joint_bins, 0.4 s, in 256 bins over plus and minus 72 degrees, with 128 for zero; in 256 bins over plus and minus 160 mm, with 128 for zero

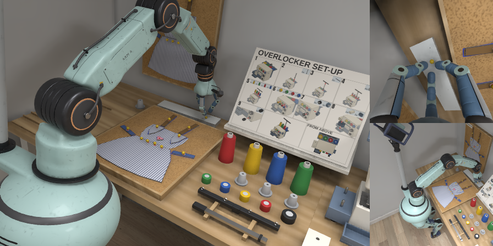R joints 5 46 74 -5 43 -129, 625 -79 39, 15 -9 -98, -60 78 -16, 19, tips 0 -17 147, 15 9 147, -15 9 147. Torso joints 262. Base. Camera -525 -574 668, 78 40 -49, 50 -86 9

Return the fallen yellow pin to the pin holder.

131 141 102 138 157 126 34 128 128 128 128 128 128 128 128 128 128 128 128 128
